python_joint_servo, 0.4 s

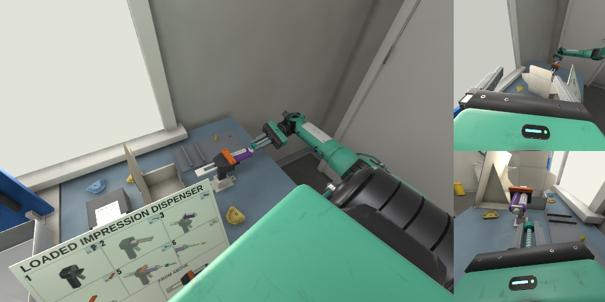R joints 6 52 0 63 -48 99 -117, 487 -517 112, 19 97 -17, 96 -14 26, 20. L joints 32 49 -11 117 110 -58 137, 554 200 434, 33 -93 -17, -94 -30 -17, 110. Torso joints 706. Base. Head -40 47. Camera 115 -53 697, 52 -44 -73, -64 -77 0
right.servo_j([0.107, 0.916, 0.007, 1.094, -0.844, 1.728, -2.048])
right.gripper.move(0.020)
left.servo_j([0.564, 0.861, -0.196, 2.042, 1.915, -1.010, 2.384])
left.gripper.move(0.110)
torso.move(0.706)
base.move(0.000, 0.000, 0.000)
head.move(-0.699, 0.813)

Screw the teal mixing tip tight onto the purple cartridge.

right.servo_j([0.020, 0.857, 0.084, 1.113, -0.694, 1.794, -2.045])
right.gripper.move(0.018)
left.servo_j([0.565, 0.861, -0.196, 2.040, 1.915, -1.010, 2.383])
